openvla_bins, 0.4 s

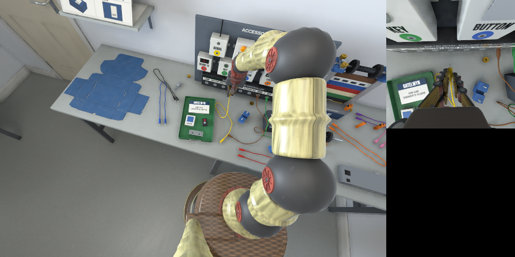R 222 -211 971, 5 24 97, 96 26 -12, 10. Base. Camera 914, 0 -43 -90

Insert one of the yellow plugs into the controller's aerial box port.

137 120 169 128 128 128 0 128 128 128
